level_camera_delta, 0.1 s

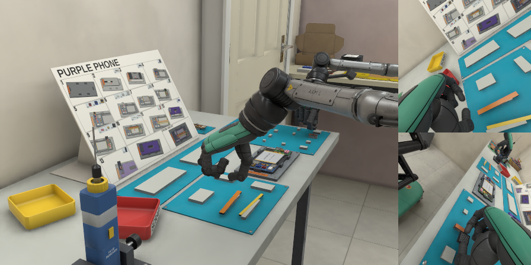R 360 389 1216, 0 100 0, -48 0 -87, 9, tips 17 29 106, 18 62 108, 7 43 69, -10 41 61, -21 40 55. L 50 337 714, 0 100 0, 94 0 -35, 6, tips 18 -32 106, 18 -62 108, 7 -44 74, -10 -40 66, -21 -39 60. Base. Camera 1263, 0 31 95, 100 -1 0

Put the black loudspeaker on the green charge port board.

R460491460500501500497t500501499i500497499m500500500r500500500l500500500 L500500500500500500501t500500500i500500500m500501500r500500500l500500500 B500500500
